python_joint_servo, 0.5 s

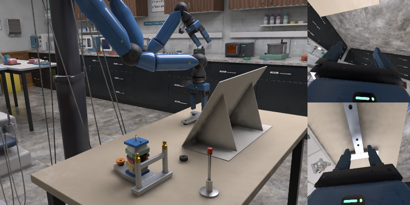R joints -26 28 60 0 -88 -33, 546 8 56, 0 0 -100, -85 52 0, 52. L joints 15 17 127 0 -109 25, 550 339 351, 55 14 -82, -57 78 -24, 94. Torso joints 830. Base. Camera 631 -1333 439, -22 94 -25, 98 22 -4
right.servo_j([-0.449, 0.486, 1.040, -0.001, -1.530, -0.570])
right.gripper.move(0.052)
left.servo_j([0.260, 0.301, 2.214, 0.003, -1.911, 0.441])
left.gripper.move(0.094)
torso.move(0.830)
base.move(0.000, 0.000, 0.000)

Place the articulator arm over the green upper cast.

right.servo_j([-0.448, 0.512, 0.909, -0.001, -1.424, -0.572])
left.servo_j([0.260, 0.300, 2.215, 0.003, -1.911, 0.441])
